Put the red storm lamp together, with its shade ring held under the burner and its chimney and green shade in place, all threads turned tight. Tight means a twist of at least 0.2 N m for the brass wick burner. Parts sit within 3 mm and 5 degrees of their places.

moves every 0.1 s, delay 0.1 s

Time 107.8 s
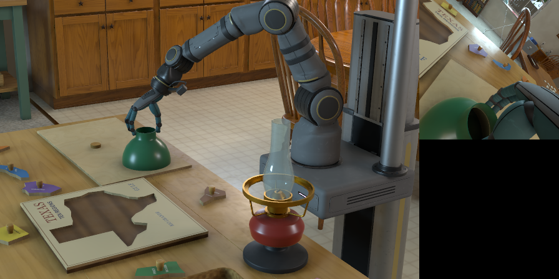C520 R456658693503600500402503479052t513505605i518570605m503570605e543574674

Rt500508500i500497500m500499500
Rt501516499i500493499m500498499
Rt501519499i499490499m500496499
Rt501517499m500495499
Rt501517498i499488499m500493499
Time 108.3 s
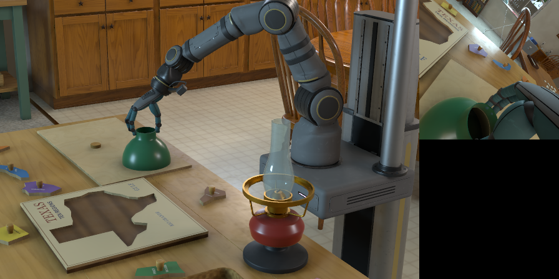C520 R456658693503600500402503479050t513507605i518569605m503569605e543574674

hold
R500495500
R500486499500499500500
R502473493500497500500
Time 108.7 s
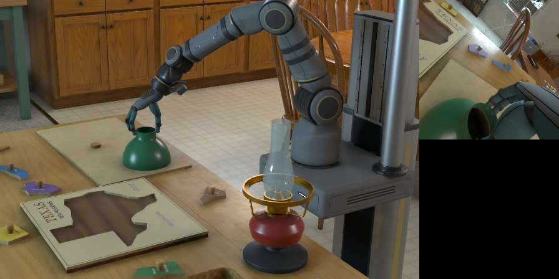C520 R456657693503600500402503478049t513507605i517569605m503568605e543573674

R504461483500495500500
R508454470500493500500
R511453458500491500500
R514456449500491500500
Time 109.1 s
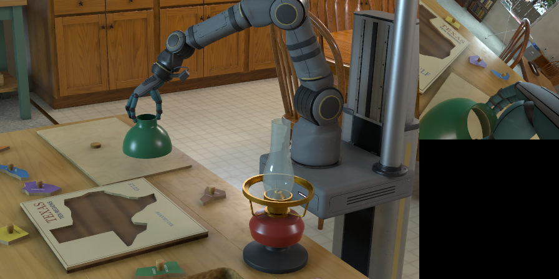C520 R458643685503600500404503472049t513507604i517569605m503568605e552570675

R517461444500491500500
R519464441500491500500
R521465440500490500500
R522465439500490500500
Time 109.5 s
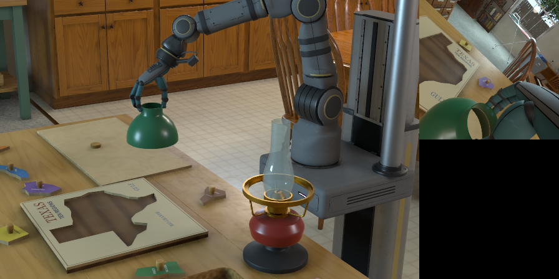C520 R463632669503600501407503463049t513507604i517569605m503568605e560568677

R524464438500490500500
R527462436500489499500
R529461435500489499500
R532460434500488499500
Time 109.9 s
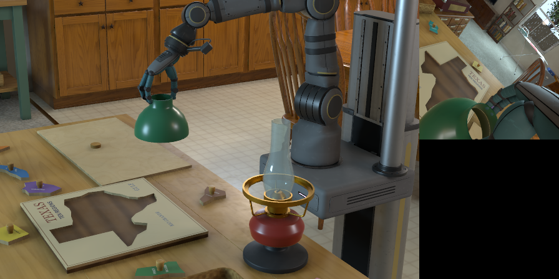C520 R472620648502600502412503452049t513507604i517569605m503568605e567567681

R534460434499488500500
R537459434499488500500t500517498
R538459435499489500500
R540459436500489500500
